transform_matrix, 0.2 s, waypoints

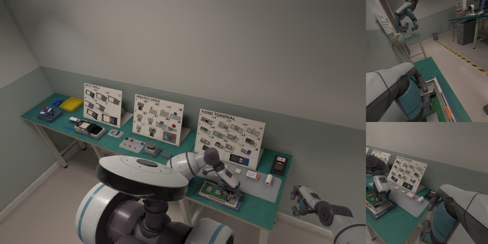R 554 -377 175, 3 40 -92, 96 26 14, 15, tips 24 33 133, 26 83 136, 9 54 92. L 565 -62 26, -23 -2 -97, -4 100 -1, 1, tips 24 -42 133, 27 -72 136, 9 -56 79. Base. Camera -170 -356 1259, 63 44 -64, 47 -87 -13
right matrix: -0.292 0.956 0.027 0.554 0.880 0.257 0.400 -0.377 0.375 0.140 -0.916 0.175; gripper: 0.015; thumb: 0.024 0.033 0.133; index: 0.026 0.083 0.136; middle: 0.009 0.054 0.092
left matrix: -0.972 -0.041 -0.231 0.565 -0.036 0.999 -0.023 -0.062 0.231 -0.014 -0.973 0.026; gripper: 0.001; thumb: 0.024 -0.042 0.133; index: 0.027 -0.072 0.136; middle: 0.009 -0.056 0.079
base: 0.000 0.000 0.000

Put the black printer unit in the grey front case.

right index: 0.026 0.082 0.136
left gripper: 0.005; thumb: 0.024 -0.039 0.133; index: 0.027 -0.075 0.136
